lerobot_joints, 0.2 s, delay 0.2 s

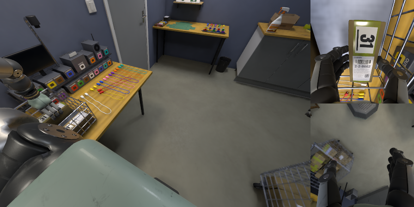R joints 165 39 -141 108 -83 51 75, 439 -305 394, 0 0 -100, 48 88 0, 126, tips 0 -75 145, 23 74 147, 0 74 147, -23 74 147. L joints 25 120 -73 89 -46 24 -9, 172 767 81, -1 6 -100, -10 99 6, 63, tips 0 42 145, 23 -38 146, 0 -38 146, -23 -38 146. Torso joints 691. Base. Head 29 49. Camera 121 40 615, 58 32 -75, 48 -88 0
{"right_j1.pos": 164.6, "right_j2.pos": 38.5, "right_j3.pos": -141.2, "right_j4.pos": 107.9, "right_j5.pos": -83.5, "right_j6.pos": 50.5, "right_j7.pos": 75.0, "right_grip.pos": 100, "right_thumb_x.pos": 0.0, "right_thumb_y.pos": -75.3, "right_thumb_z.pos": 145.1, "right_index_x.pos": 23.0, "right_index_y.pos": 73.6, "right_index_z.pos": 146.7, "right_middle_x.pos": 0.0, "right_middle_y.pos": 73.6, "right_middle_z.pos": 146.7, "right_ring_x.pos": -23.0, "right_ring_y.pos": 73.7, "right_ring_z.pos": 146.7, "left_j1.pos": 25.3, "left_j2.pos": 119.8, "left_j3.pos": -72.9, "left_j4.pos": 88.9, "left_j5.pos": -45.8, "left_j6.pos": 24.1, "left_j7.pos": -8.5, "left_grip.pos": 50, "left_thumb_x.pos": 0.0, "left_thumb_y.pos": 42.4, "left_thumb_z.pos": 144.8, "left_index_x.pos": 23.0, "left_index_y.pos": -38.4, "left_index_z.pos": 146.5, "left_middle_x.pos": 0.0, "left_middle_y.pos": -38.4, "left_middle_z.pos": 146.4, "left_ring_x.pos": -23.0, "left_ring_y.pos": -38.4, "left_ring_z.pos": 146.3, "t1.pos": 690.8, "forward.pos": 0.0, "left.pos": 0.0, "turn_left.pos": 0.0, "pan.pos": 28.6, "tilt.pos": 48.7}

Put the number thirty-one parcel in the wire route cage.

{"right_j1.pos": 164.5, "right_j2.pos": 38.5, "right_j3.pos": -141.2, "right_j4.pos": 107.9, "right_j5.pos": -83.5, "right_j6.pos": 50.5, "right_j7.pos": 75.1, "right_grip.pos": 100, "right_thumb_x.pos": 0.0, "right_thumb_y.pos": -75.3, "right_thumb_z.pos": 145.1, "right_index_x.pos": 23.0, "right_index_y.pos": 73.6, "right_index_z.pos": 146.8, "right_middle_x.pos": 0.0, "right_middle_y.pos": 73.6, "right_middle_z.pos": 146.8, "right_ring_x.pos": -23.0, "right_ring_y.pos": 73.6, "right_ring_z.pos": 146.8, "left_j1.pos": 25.3, "left_j2.pos": 119.8, "left_j3.pos": -73.0, "left_j4.pos": 88.8, "left_j5.pos": -45.7, "left_j6.pos": 24.1, "left_j7.pos": -8.6, "left_grip.pos": 54, "left_thumb_x.pos": 0.0, "left_thumb_y.pos": 45.0, "left_thumb_z.pos": 144.9, "left_index_x.pos": 23.0, "left_index_y.pos": -40.6, "left_index_z.pos": 146.6, "left_middle_x.pos": 0.0, "left_middle_y.pos": -40.7, "left_middle_z.pos": 146.6, "left_ring_x.pos": -23.0, "left_ring_y.pos": -40.7, "left_ring_z.pos": 146.4, "t1.pos": 690.8, "forward.pos": 0.1, "left.pos": 0.0, "turn_left.pos": 0.0, "pan.pos": 28.6, "tilt.pos": 48.7}
